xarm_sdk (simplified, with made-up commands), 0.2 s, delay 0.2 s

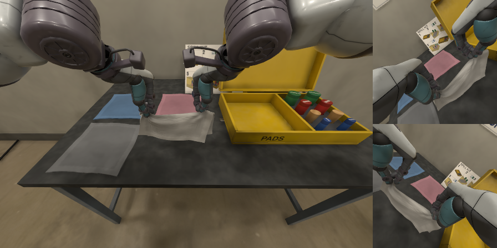R 607 -53 191, 0 0 -100, 97 23 0, 0, tips 23 59 148, 32 69 154, 6 68 152. L 601 127 190, 0 -1 -100, -98 18 0, 0, tips 23 -47 154, 31 -66 156, 6 -66 151. Base. Head 0 42. Camera 262 0 432, 74 0 -67, 0 -100 0
right.set_servo_cartesian([607.2, -52.6, 190.7, -179.8, 0.0, 103.1])
right.set_gripper_position(0)
right.move_thumb(22.8, 59.0, 148.4)
right.move_index(31.9, 68.9, 153.6)
right.move_middle(5.9, 68.0, 152.1)
left.set_servo_cartesian([600.6, 127.4, 189.7, -179.9, -0.4, -100.6])
left.set_gripper_position(0)
left.move_thumb(23.0, -46.5, 153.7)
left.move_index(31.3, -65.9, 155.9)
left.move_middle(6.4, -65.8, 151.2)
base.move(0.0, 0.0, 0.0)
head.move(0.0, 42.1)

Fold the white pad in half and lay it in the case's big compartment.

right.set_servo_cartesian([607.2, -52.8, 190.8, -179.8, 0.0, 103.1])
right.move_thumb(26.0, 77.9, 138.9)
right.move_index(29.2, 49.0, 144.6)
right.move_middle(6.3, 62.3, 149.0)
left.set_servo_cartesian([600.5, 127.5, 189.8, -179.9, -0.4, -100.6])
left.move_thumb(25.9, -82.9, 137.4)
left.move_index(28.0, -37.7, 142.6)
left.move_middle(6.8, -62.7, 149.7)
base.move(0.1, -0.1, 0.0)
